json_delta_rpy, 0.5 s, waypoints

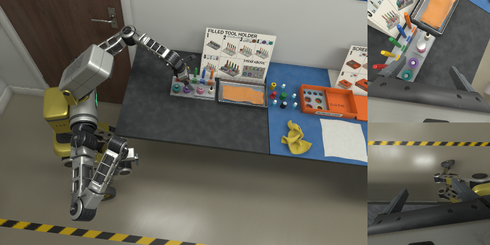R 208 -326 182, 0 0 -100, -100 7 0, 110. L 609 98 196, 50 -2 -87, -4 -100 -1, 110. Base. Camera 317 -815 1387, 15 48 -87, 98 -20 6

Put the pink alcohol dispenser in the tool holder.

{"right": {"position": {"x": -0.1, "y": 0.0, "z": 0.0}, "grip": 0.99}, "left": {"position": {"x": -28.9, "y": -17.4, "z": 29.2}, "rotation": {"roll": -0.1, "pitch": 0.1, "yaw": 0.0}}, "base": {"forward": -0.1, "left": 0.0, "turn_left": 0.0}}
